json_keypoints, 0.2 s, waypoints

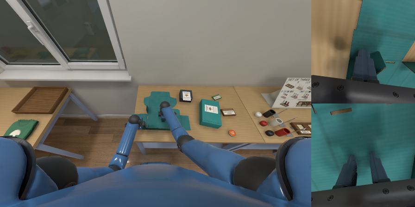R 535 -69 15, 1 0 -100, -100 1 -1, 29. L 457 121 43, 23 -9 -97, 97 1 23, 0. Base. Head 0 55. Camera 100 0 890, 57 0 -82, 0 -100 0
{"right": {"points": [534.1, -69.1, 134.8, 559.4, -69.1, 15.0, 510.3, -68.5, 14.7]}, "left": {"points": [429.5, 131.9, 158.9, 467.0, 121.0, 45.0, 447.5, 120.8, 40.4]}, "base": [0.0, 0.0, 0.000], "head": [0.001, 0.961]}

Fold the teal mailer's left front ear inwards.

{"right": {"points": [530.1, -70.8, 122.9, 554.8, -70.7, 2.9, 505.1, -70.3, 3.0]}, "left": {"points": [452.0, 97.3, 170.6, 477.2, 81.0, 54.0, 457.4, 80.9, 51.4]}, "base": [0.1, 0.4, 0.000], "head": [-0.006, 0.962]}
